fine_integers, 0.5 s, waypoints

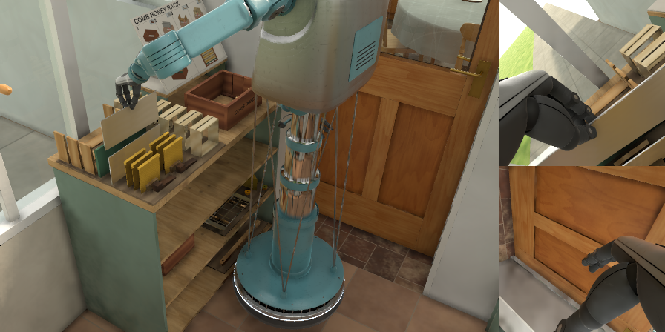R 60 -292 746, -85 -6 -52, 23 -93 -27, 96, tips 15 -12 123, 21 106 124, 4 106 125. L 435 378 1030, 5 1 -100, -99 -10 -5, 0, tips 15 -39 124, 24 -51 126, 7 -52 125. Base. Camera -703 1311 1822, 47 -66 -58, -80 -59 3
6012,-29209,74648,-25864,-5174,14675,9600,1504,-1201,12308,2121,10565,12424,406,10635,12532,43528,37847,102993,-22946,20820,-441,0,1528,-3869,12388,2415,-5146,12559,709,-5247,12484,0,0,0

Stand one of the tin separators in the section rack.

6005,-29177,74634,-25856,-5179,14670,9600,1500,-1198,12309,2123,10560,12426,403,10630,12534,42967,18546,103715,-22856,20743,-71,0,1633,-5055,11980,2185,-4557,12247,624,-4691,12199,2,-1,-1
